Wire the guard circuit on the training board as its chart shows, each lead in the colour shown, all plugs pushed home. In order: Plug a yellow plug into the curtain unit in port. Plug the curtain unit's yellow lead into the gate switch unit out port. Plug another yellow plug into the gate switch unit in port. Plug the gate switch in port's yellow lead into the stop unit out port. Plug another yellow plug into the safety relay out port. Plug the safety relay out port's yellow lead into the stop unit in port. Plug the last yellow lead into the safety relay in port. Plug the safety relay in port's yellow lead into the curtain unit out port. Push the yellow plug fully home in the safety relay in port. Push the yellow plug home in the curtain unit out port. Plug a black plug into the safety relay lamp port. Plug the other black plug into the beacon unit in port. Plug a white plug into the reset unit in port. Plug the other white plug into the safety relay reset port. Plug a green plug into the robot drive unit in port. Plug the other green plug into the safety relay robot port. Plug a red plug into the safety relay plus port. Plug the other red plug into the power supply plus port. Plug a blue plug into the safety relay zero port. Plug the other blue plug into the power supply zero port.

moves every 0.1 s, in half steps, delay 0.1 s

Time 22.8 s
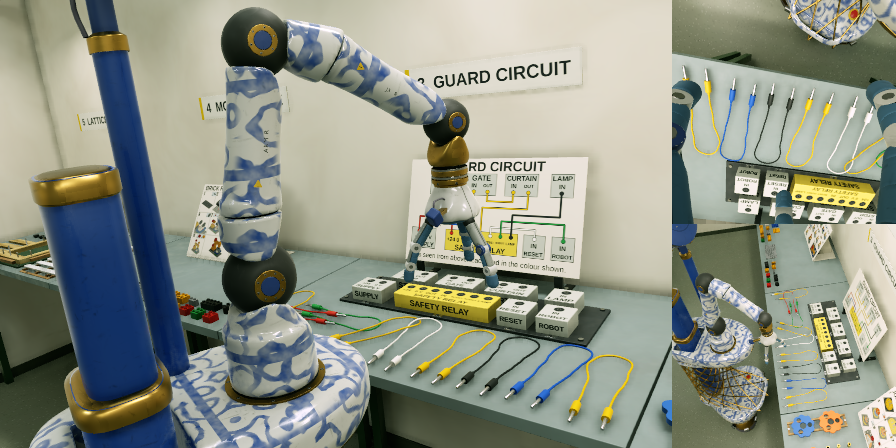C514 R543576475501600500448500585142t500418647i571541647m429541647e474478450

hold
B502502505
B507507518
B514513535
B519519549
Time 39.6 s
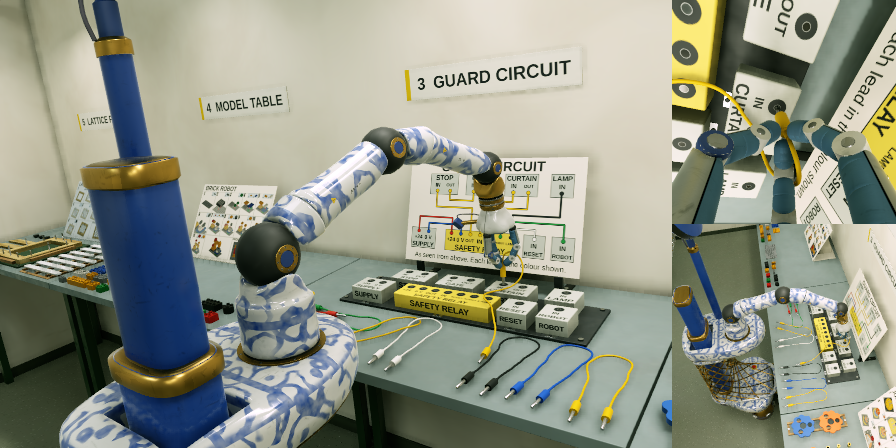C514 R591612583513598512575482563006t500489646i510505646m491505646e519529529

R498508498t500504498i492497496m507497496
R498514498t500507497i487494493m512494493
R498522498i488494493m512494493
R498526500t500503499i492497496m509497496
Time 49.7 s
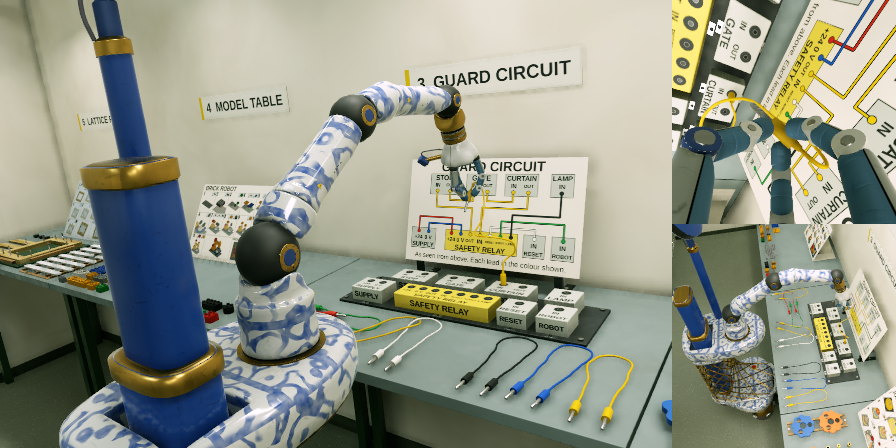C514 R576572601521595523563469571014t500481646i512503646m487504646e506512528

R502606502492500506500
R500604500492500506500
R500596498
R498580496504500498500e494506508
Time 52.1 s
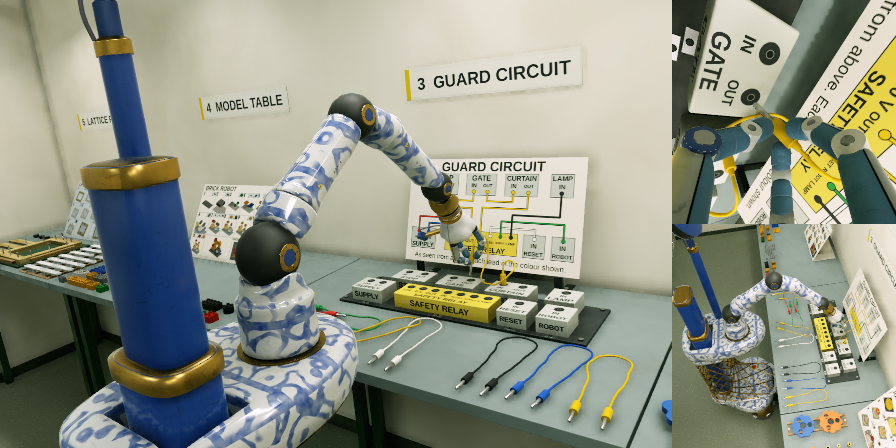C514 R575612599536584540556446563014t500481646i512503647m487504646e505511528

R500514500
R498510500
R498508500
R498504498
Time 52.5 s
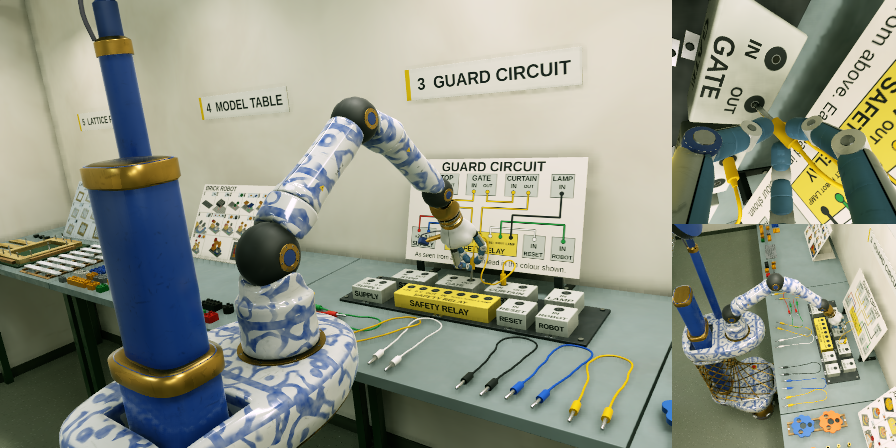C514 R575615599536584540556446563014t500481646i512503647m487504646e506513529

R496502494
R494500492
R492502492
R492504492
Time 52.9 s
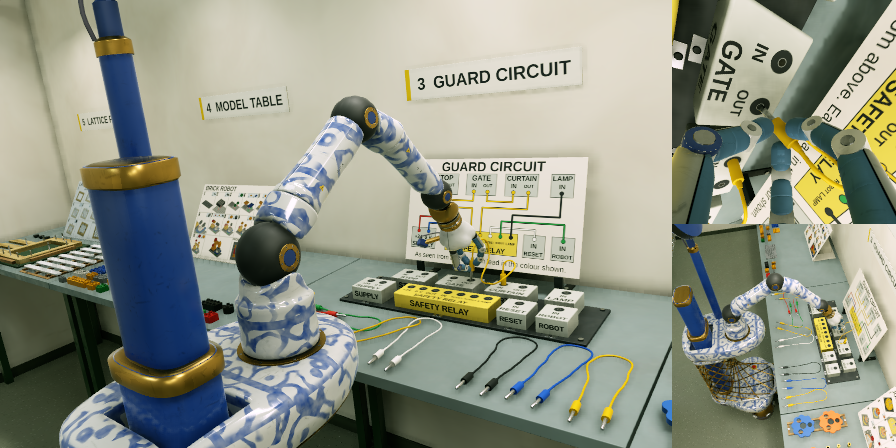C514 R574616598536584540556446563014t500481646i512503647m487504646e506512529

R494504492
hold
hold
hold
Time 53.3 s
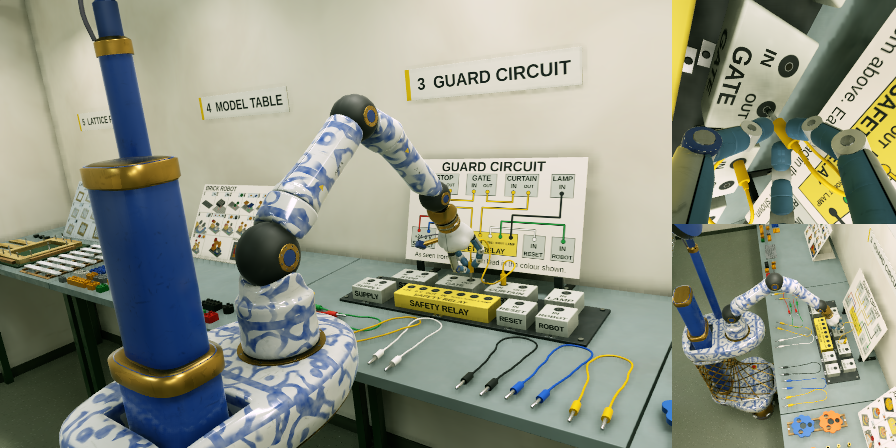C514 R573616597536584540556446563014t500481646i512504647m487504646e506512528

Rt500501500i496500498m504499498
R500502498t500500499i500499500m501500500
Rt500499500i501501500m499501500
Rt500497500i501501500m498501500
Ri501501500
Rt500501500i501501500
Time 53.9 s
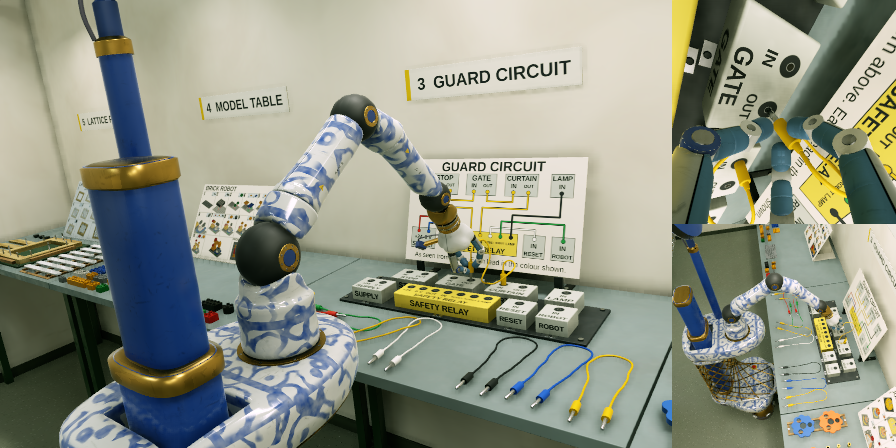C514 R573616597536584540556446563017t500480646i513504647m486505647e506512528

Rt500503500
hold
hold
R500498500
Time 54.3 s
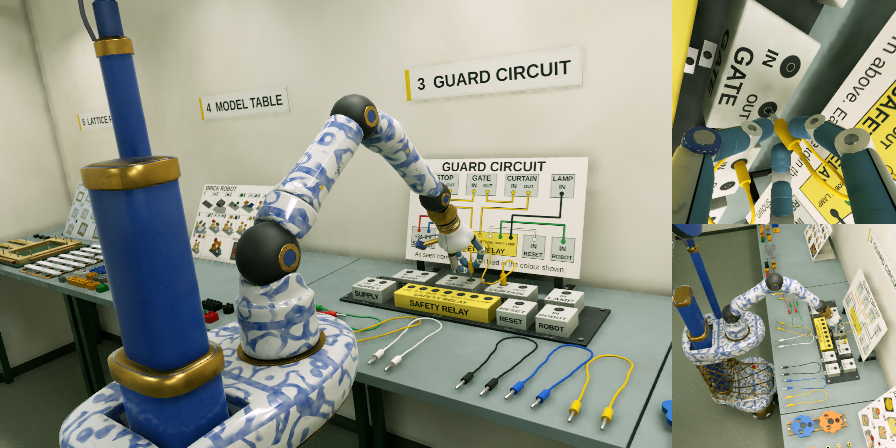C514 R573617597536584540556446563017t500482646i514505647m485505647e506512528

R500492502494500504500
R502484504485500515500
R504482506477500521500
R506484506473500523500i501501500m499501500
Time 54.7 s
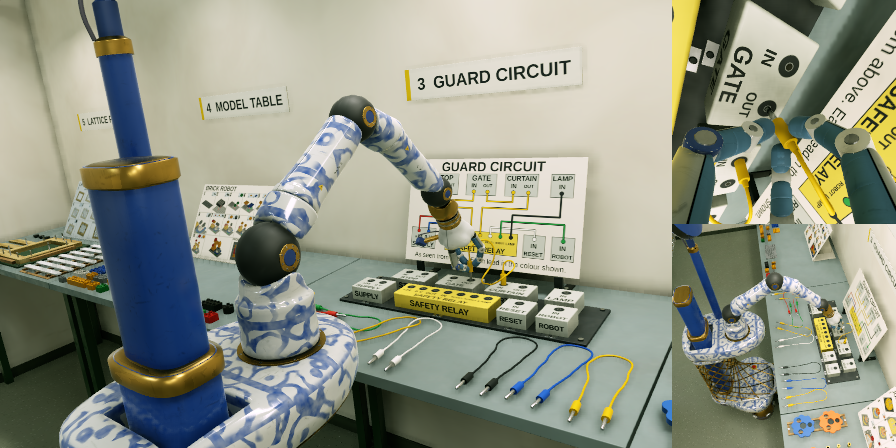C514 R573615597530589533560455566017t500482646i514505647m485505647e506514530

R506486508473500523500i503503500m498503500
R506488508475500523500t500499501i503504500
R504494504481500519500i502503500m499503500
R502498502490500508500
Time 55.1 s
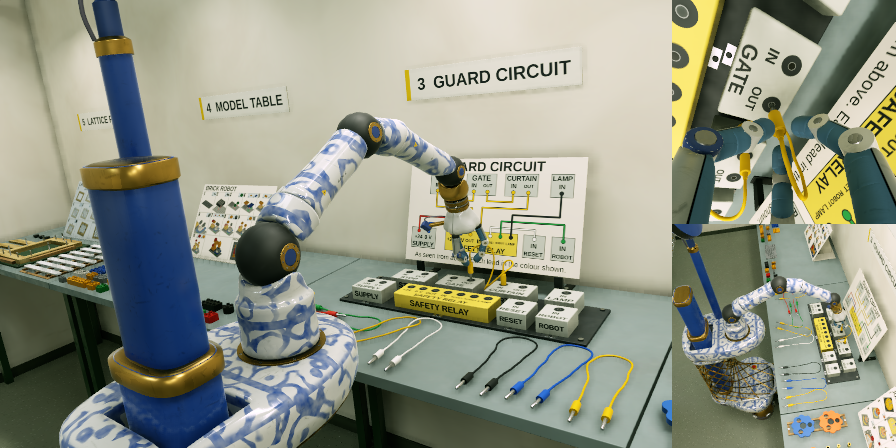C514 R574612598514598515565479573021t500482646i517508647m483508647e510526535

Ri500501500
hold
hold
R496498494t500505500i495498500m504498500
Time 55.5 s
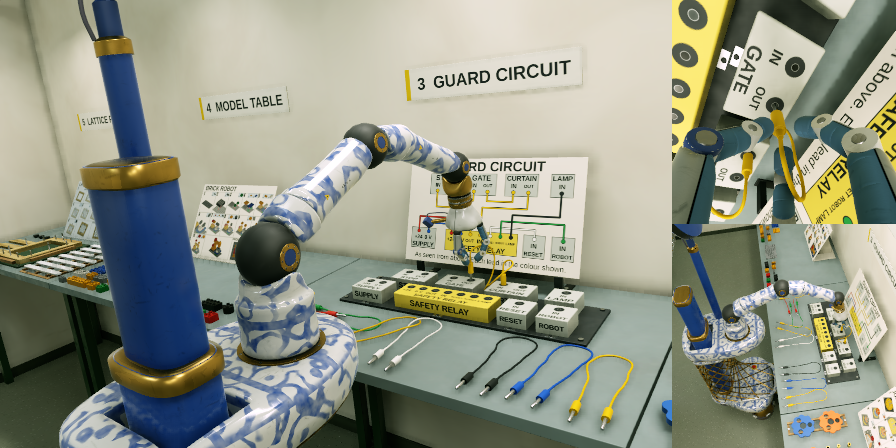C514 R574612598512598513566482573022t500481647i517509647m483509647e511527536

R491498488500502500500
R492498490t500506500i495497500m504498500
Rt500504500i496497500m505498500
R500500500t500503499i497498499m503498499
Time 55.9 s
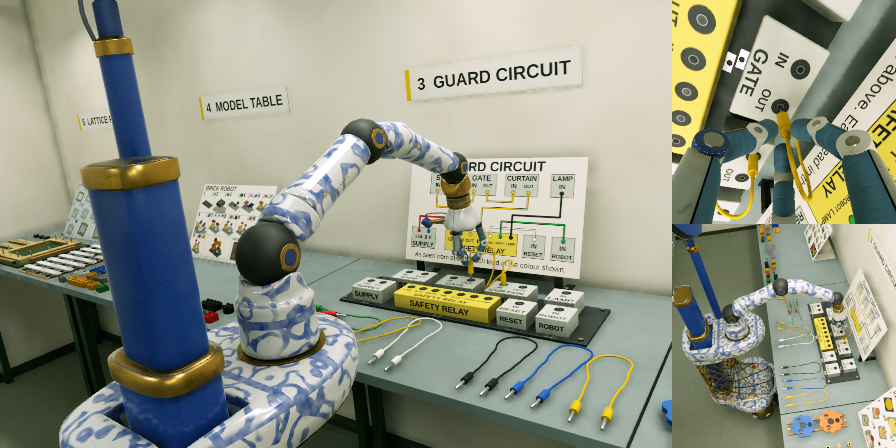C514 R573612596512598513566482573013t500486647i512507647m487507647e509524535

R500502502t500508496i490494494m510494495
R500506502t500502499i497499499m502499499
R500510500t500504498i494497497m506497497
R500514500m505498498
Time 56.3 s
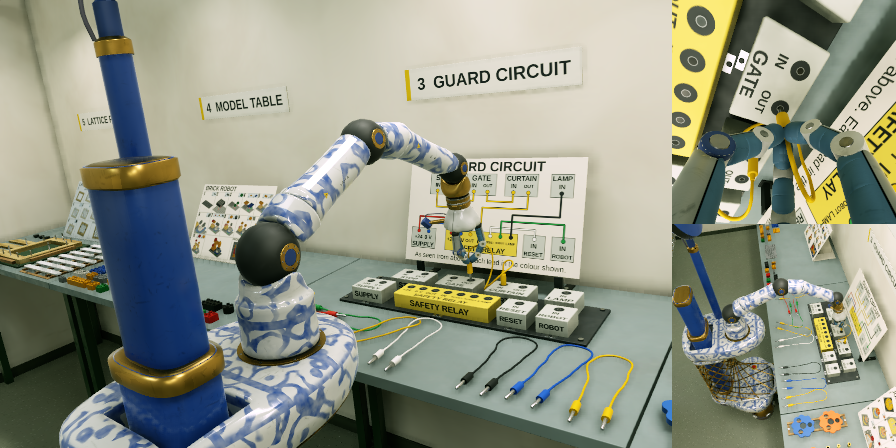C514 R573612597512598513566482573003t500492645i509504645m491504645e510525535

R500522500
R500526500i494498497
R500526498t500503499i493497497m507497497
R498530498t500504498i492497496m508497496
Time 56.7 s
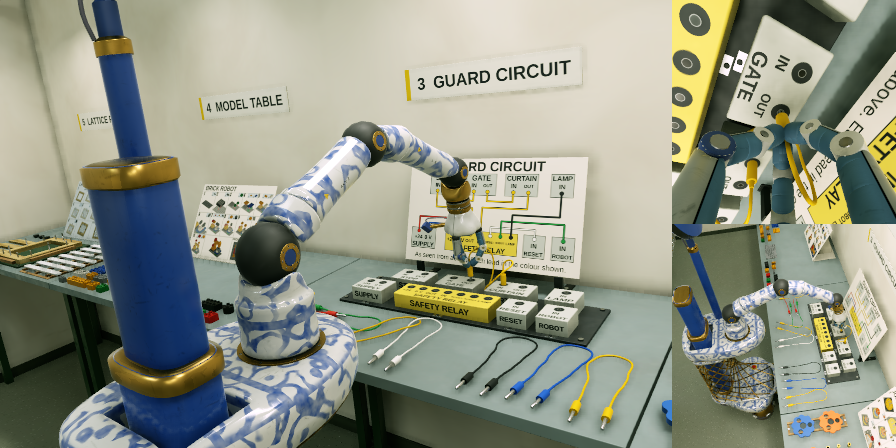C514 R573615597512598513566482573002t500492645i508503645m491504645e510526536

R498534498t500502499i493497497m507498497
R498528498i494498498m506498498
Ri493498497m507498497
Rt500501500i494498498m506498498
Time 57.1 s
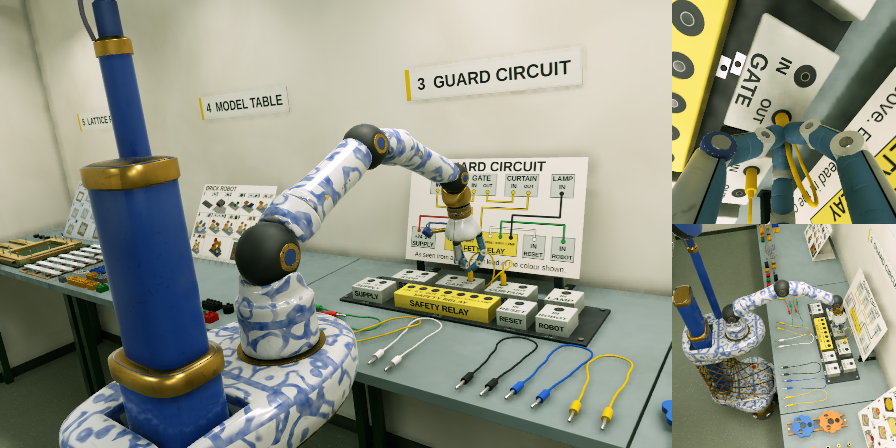C514 R573618597513598514566481573001t500494644i508503645m491504645e510527536

hold
Ri495498498m505499498
R498510498t500496501i499501500m501501500
R498506500t500489502i506505501m495505501
R498504500t500485502i511507502m490507502
R498498500t500488501i511507501m490507501
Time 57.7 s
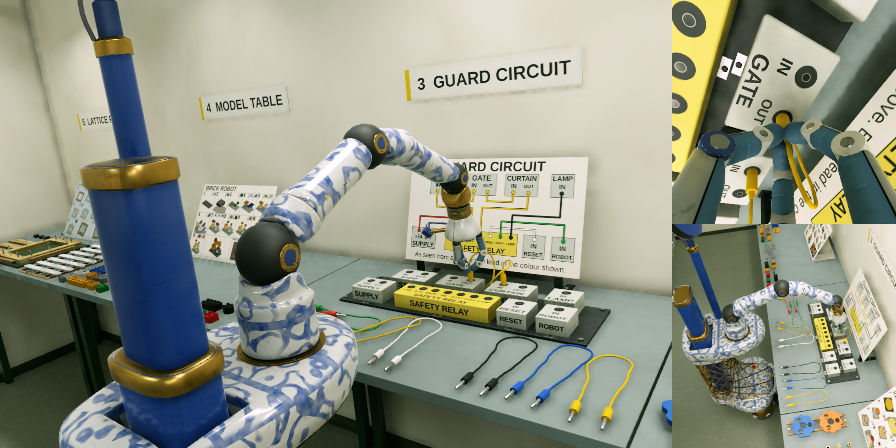C514 R573619597512598513566482573010t500487646i511506645m488506645e510528536

R500492498i507504501m493504501
R498486498500500502500m497502500
R488466493498502504500
R473444483494504504500
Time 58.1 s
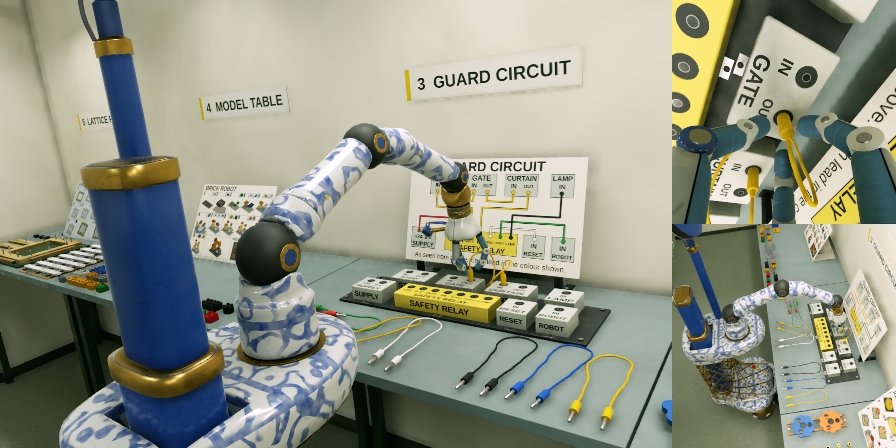C514 R572616596511599513567483573029t500478646i519511646m480512646e510525535

R453448470490508508500
R438464459487512515500
R423480450483514517500
R415490446481516519500
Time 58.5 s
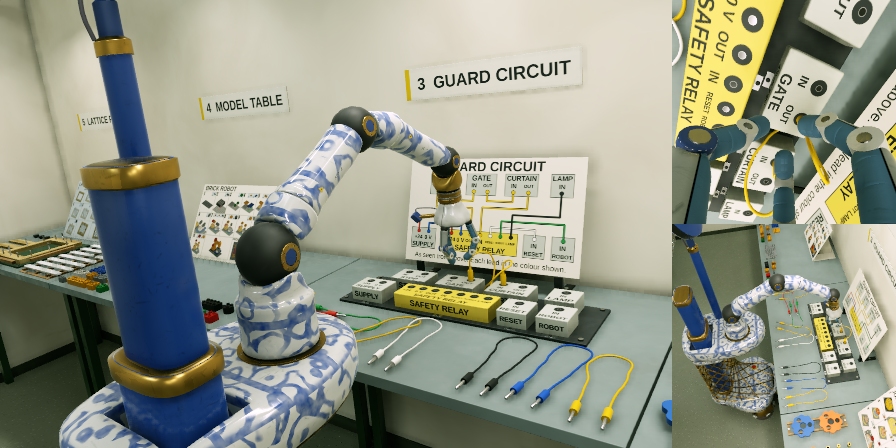C514 R563607590506600507571491570030t500477646i519511646m480512646e505516533

R413498444479516523500
R415506444479516525500
R415516446479514527500
R417522448477512529500
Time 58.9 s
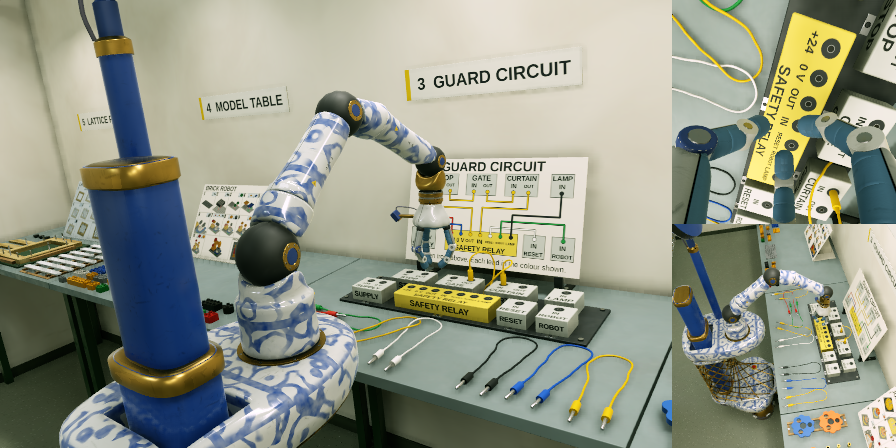C514 R542607577488599492579514559030t500477646i519511646m480512646e498508531

R421528448477512531500
R423532450478512533500
R423534450480512533500
R421534450480512533500e511520512
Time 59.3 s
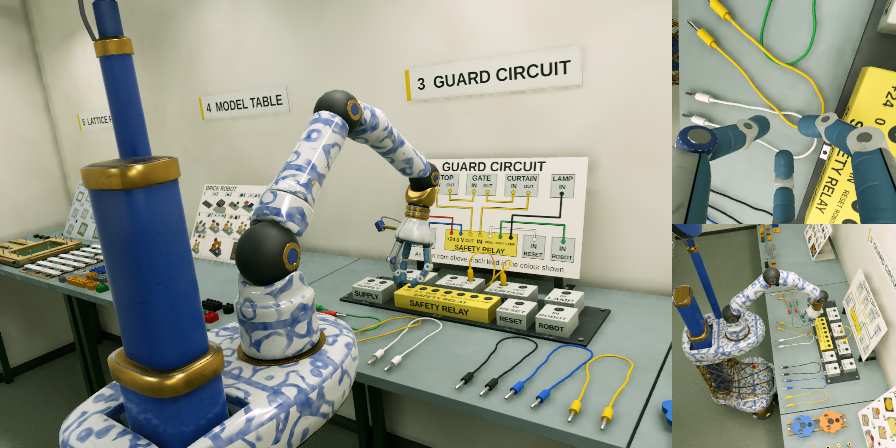C514 R526612567469593480578537550030t500477646i519511646m480512646e499509531

R421534448482512533500e511522512
R423534450484512533500
R427534449483510531500
R432536453485510529500
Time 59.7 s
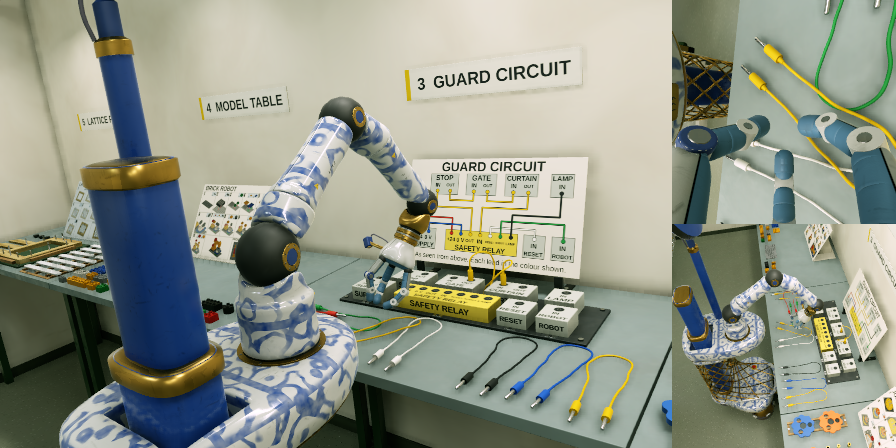C514 R508620556446579472570561537030t500477646i519511646m480512646e501513533

R436538457489510525500
R444534463491508518500
R467520478495504512500
R490506492
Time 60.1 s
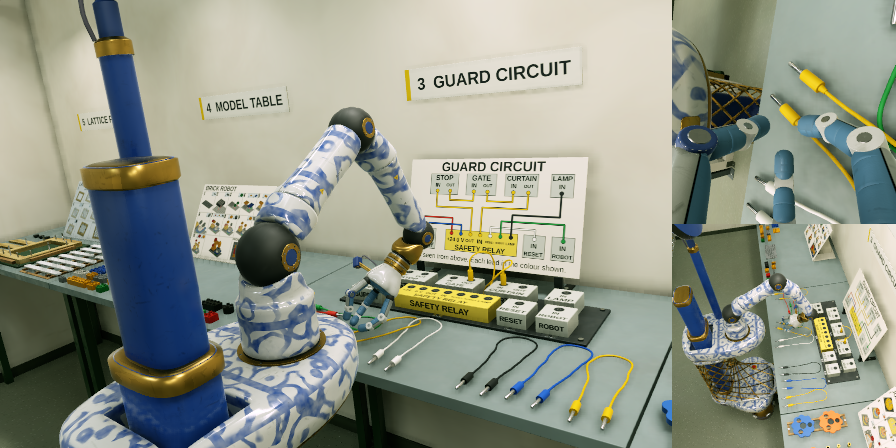C514 R494627546431566470560575526030t500477646i519511646m480512646e505518535

R500500498
hold
R498502500
R488514495500498498500
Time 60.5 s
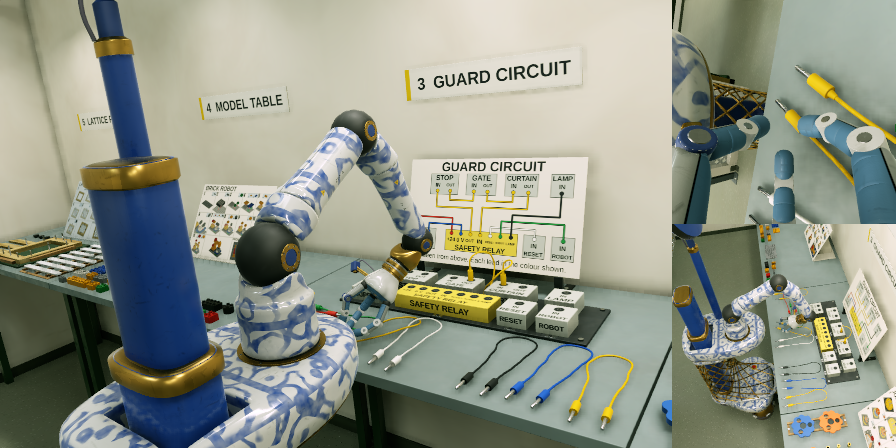C514 R493628545429564470559577525030t500477646i519511646m480512646e505519535

R477528489500496498500
R480532491
R488528495
R494522498
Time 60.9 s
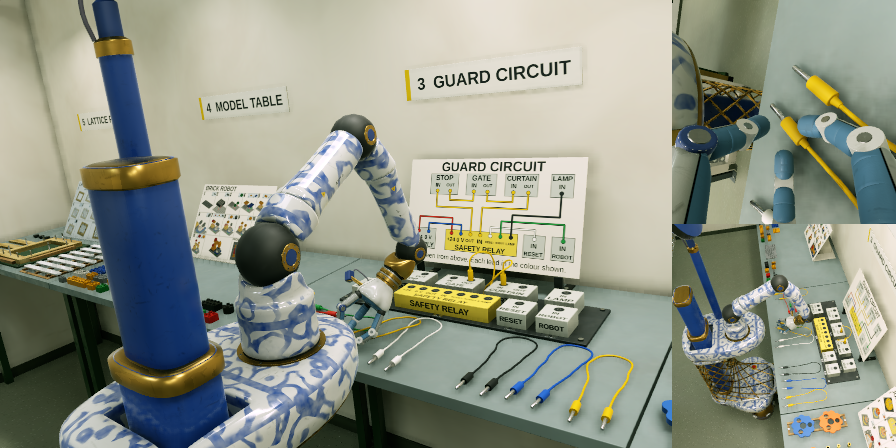C514 R489634544430564468559577526030t500477646i519511646m480512646e505522537

R498516498
R500510498
Rm500502501
Ri500504501
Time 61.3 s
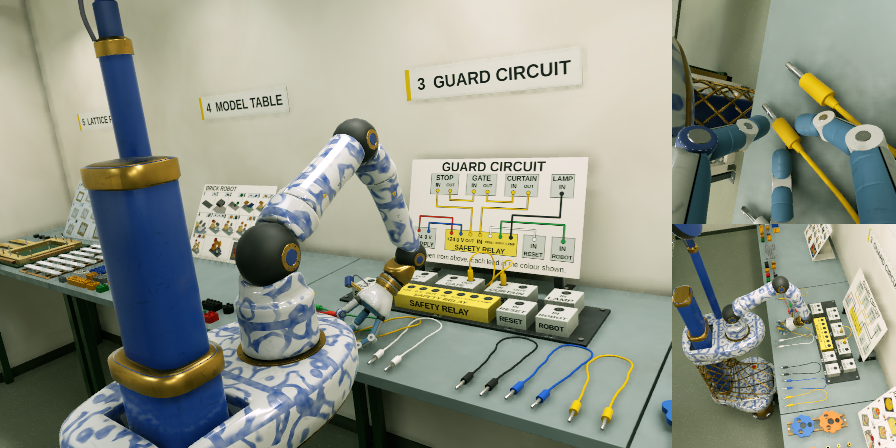C514 R489637544430565468559576526027t500477646i520508646m481508645e506524538

Ri500505501m500504502
Ri500506501m499505502
R498506500i500507501m499506502
R498508500i500507502
Ri501508502m499508502
R498508498i501510502
Rm499510502
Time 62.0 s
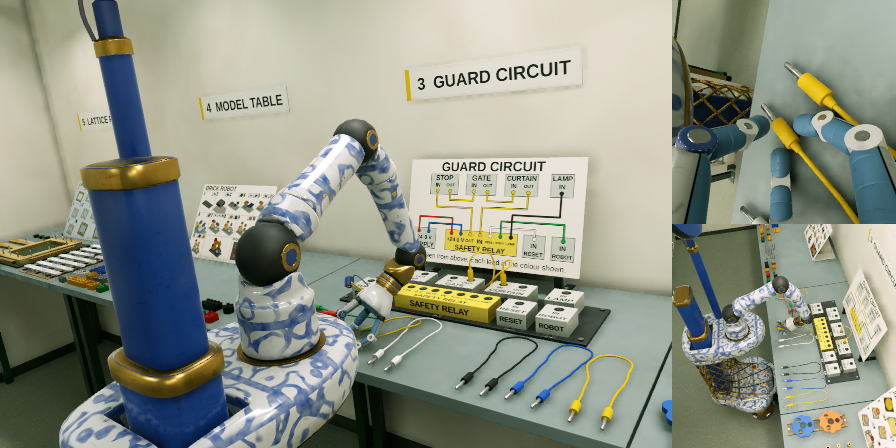C514 R489637544430565468559576527027t500477646i519507645m481507646e506524538

Ri502511503m499510503
Rt500502500i499507502m502506502
R498506498t500505500i496503501m504502501
R498504498i496502501m505501501
R498502498t500505500i496502501m505501500
Rt500505500i496501501m505501500
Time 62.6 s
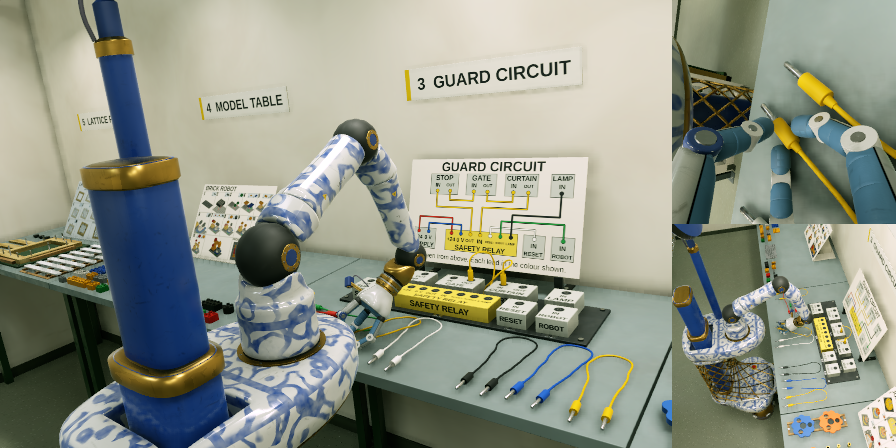C514 R488637544430565468559576526018t500483646i516506646m485506646e506524538

Rt500505500i496501501m505500500
Rt500505500i495500500
Rt500505500i500503500m500502500
Rt500505500i500503500
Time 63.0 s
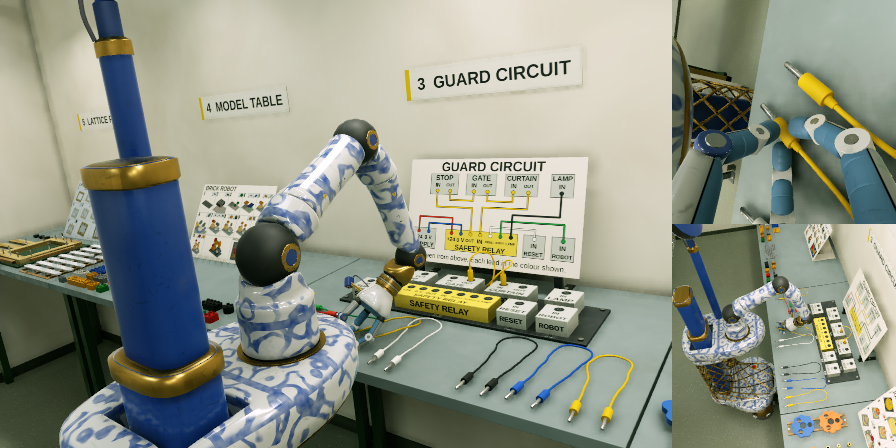C514 R488637544430565468559576526011t500489647i514505647m487505647e506524538

Rt500505500
Rt500502498i494499498m505499498
Rt500504497i490497496m509496496
hold
Rt500505497m509497496
Ri490497496m510497496
Rt500497500
Rt500497500i492498497
Rt500497500m508498497
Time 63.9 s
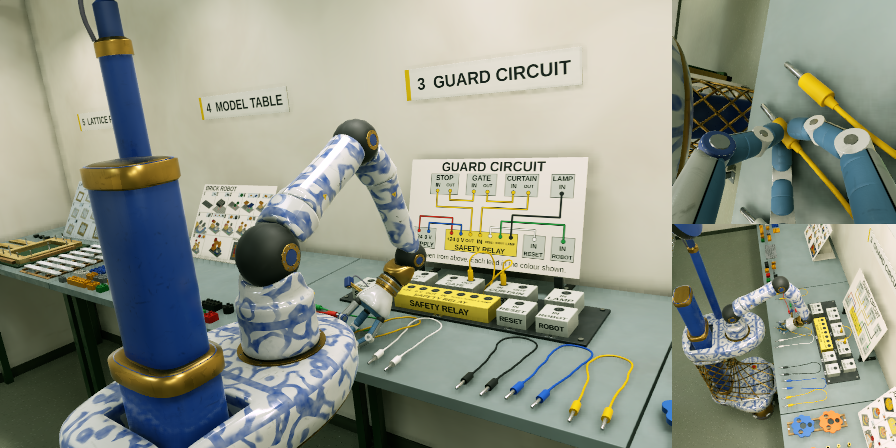C514 R488637543430564468559576526009t500489646i513504646m488504646e506524538

Rt500496500
hold
Rt500496500
Rt500496500i493499497
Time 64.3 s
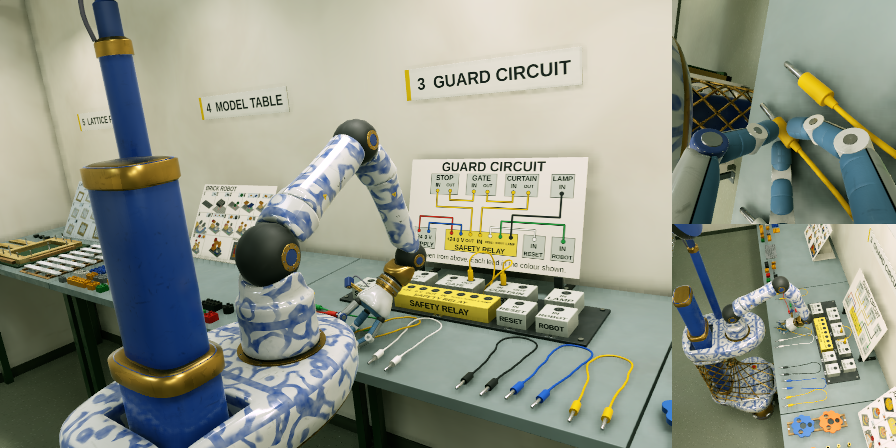C514 R488637543430565468559576526012t500485646i513504646m488504646e506524538

hold
hold
hold
R504486502502498498500
